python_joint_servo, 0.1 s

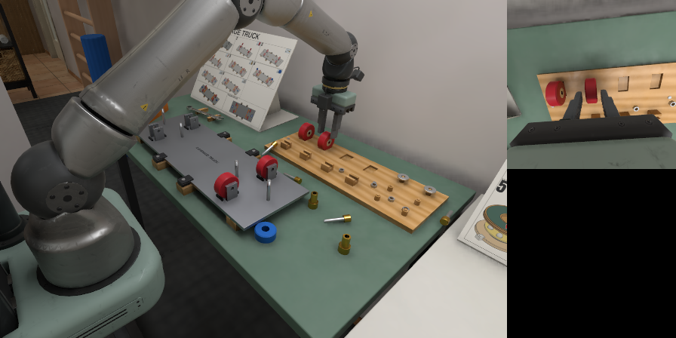R joints 3 48 8 69 -6 64 4, 685 17 36, 0 0 -100, 2 -100 0, 35. Torso joints 476. Base. Camera 27 -465 423, 53 65 -55, 78 -62 1
arm.servo_j([0.053, 0.836, 0.141, 1.202, -0.113, 1.113, 0.072])
arm.gripper.move(0.035)
torso.move(0.476)
base.move(0.000, 0.000, 0.000)

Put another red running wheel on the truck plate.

arm.servo_j([0.052, 0.841, 0.140, 1.207, -0.113, 1.102, 0.073])
